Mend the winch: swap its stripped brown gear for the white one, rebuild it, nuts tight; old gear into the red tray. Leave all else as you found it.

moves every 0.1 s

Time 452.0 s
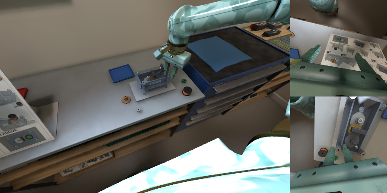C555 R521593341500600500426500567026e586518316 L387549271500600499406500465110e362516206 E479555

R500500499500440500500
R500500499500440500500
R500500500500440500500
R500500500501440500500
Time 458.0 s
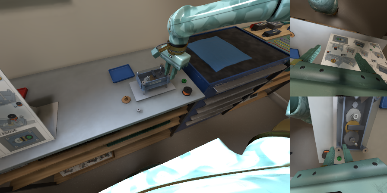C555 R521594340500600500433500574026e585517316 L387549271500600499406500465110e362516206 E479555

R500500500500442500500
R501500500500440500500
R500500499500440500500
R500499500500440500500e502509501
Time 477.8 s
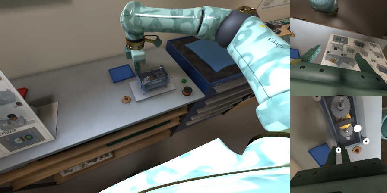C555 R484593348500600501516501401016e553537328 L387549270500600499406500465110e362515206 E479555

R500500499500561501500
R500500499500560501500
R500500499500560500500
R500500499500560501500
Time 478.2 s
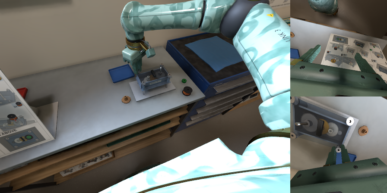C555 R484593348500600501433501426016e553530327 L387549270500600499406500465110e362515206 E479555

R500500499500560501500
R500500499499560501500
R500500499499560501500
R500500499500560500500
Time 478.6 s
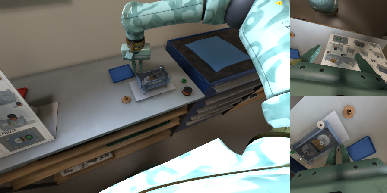C555 R484593347500600500400500506016e552524326 L387549270500600499406500465110e362515206 E479555

R500500499500560500500
R500500499500560501500
R500500499500556501500
R500500499500535501500
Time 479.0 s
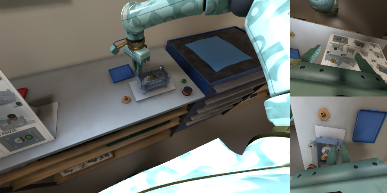C555 R484593347500600500437500577016e549517325 L387549270500600499406500465110e362515206 E479555

R500500499500513500500
hold
hold
R500500499500475500510
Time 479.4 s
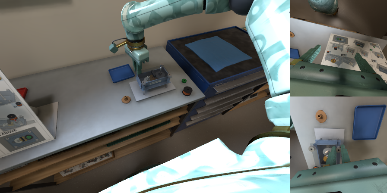C555 R484593347500600500441500581016e548516324 L387549270500600499406500465110e362515206 E479555

R500500499500450500509
R500500500500439500500
R500499500500439500500e504516504
R500499500500440499500
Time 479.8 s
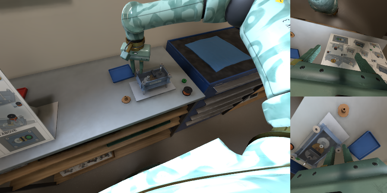C555 R484593347500600500401500513025e551522326 L387549270500600499406500465110e362515206 E479555

R501499500500440499500
R501500500500440500500
R500500500500440500500
R500500500501440500500
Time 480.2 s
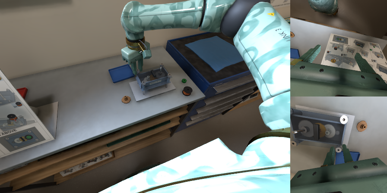C555 R484593347500600500428500431025e553530327 L387549270500600499406500465110e362515206 E479555

R500500499500440500500
R500500499500441499500
R500499500501441499500
R500499500501440500500
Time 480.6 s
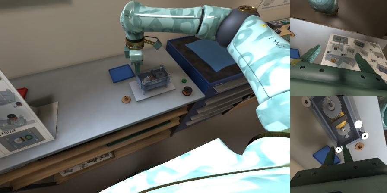C555 R484593348500600501519501402025e553536328 L387549270500600499406500465110e362515206 E479555

R501500499500440500500
R501500499500440499500
R500500500500440499500
R499500500500440500500
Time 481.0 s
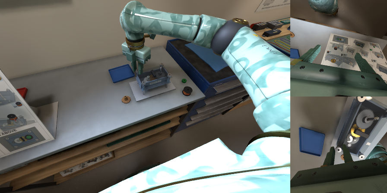C555 R484593348500600500588500453025e553543328 L387549270500600499406500465110e362515206 E479555

R500499499500440500500
R501499499501440500500
R500500500501440500500
R500500500500440500500
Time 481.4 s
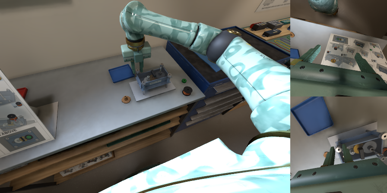C555 R484593348500600501592500539025e552550327 L387549270500600499406500465110e362515206 E479555

R500499500500440499500
R500499499500440500500
R500500499500440500500
R501500499501440500500
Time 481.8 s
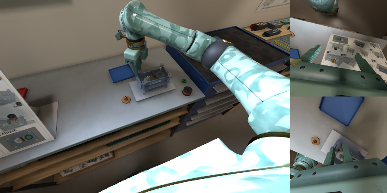C555 R484593348500600500527500596025e550556326 L387549270500600499406500465110e362515206 E479555

R500500500501444500500
R500500500500465499500
R500500499500487499500
hold
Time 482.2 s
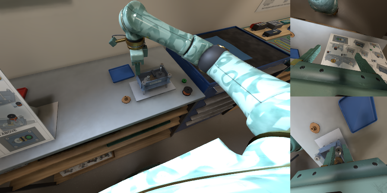C555 R484593348500600501484499599025e549560325 L387549270500600499406500465110e362515206 E479555

hold
R501499500500525501484e502496501
R501499500500550501500
R501499500500560500500
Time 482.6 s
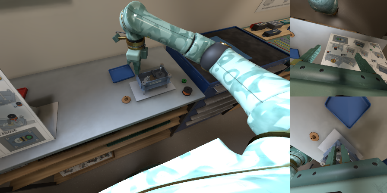C555 R484593348500600501520499598016e550558326 L387549271500600499406500465110e362515206 E479555

R500499500500560500500
R501499499500561500500
R501499499500561500500
R501499499500560500500
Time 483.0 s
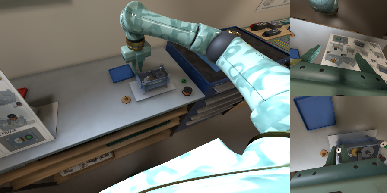C555 R484593348500600501594500535016e552550327 L387549270500600499406500465110e362515206 E479555

R501499499500560500500e503488501
R500499499500560501500
R500499499500560501500
R500499499499560500500
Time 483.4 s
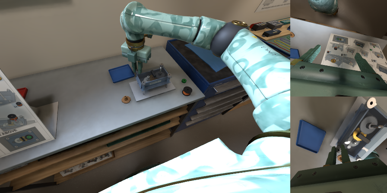C555 R484593348500600501586501449016e553544328 L387549271500600499406500465110e362516206 E479555

R500499499499560500500
R500499499500560500500
R500499499500560500500
R500499499500560501500
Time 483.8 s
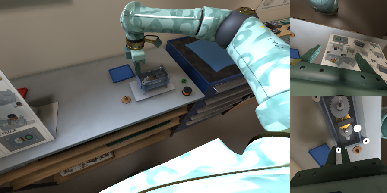C555 R484593348500600500515500401016e553537328 L387549271500600499406500465110e362516206 E479555

R500499499500560501500
R500499500500560500500
R500499500500560500500
R500499500500560500500
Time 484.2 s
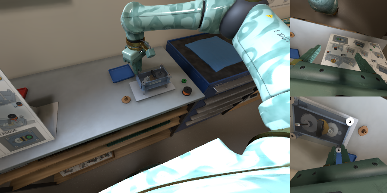C555 R484593348500600500441500419016e553531328 L387549271500600499406500465110e362516206 E479555

R500499500500560500500
R500499500500560501500
R500499500500560501500
R500499500500560500500
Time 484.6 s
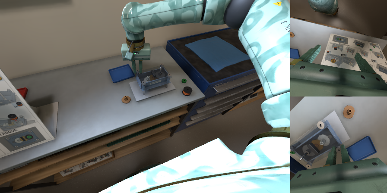C555 R484594347500600500400500506016e551524327 L387549271500600499406500465110e362516206 E479555

R500499500500560500500
R500499500500560500500
R501499500500556500500e492481495
R501499500500536500500
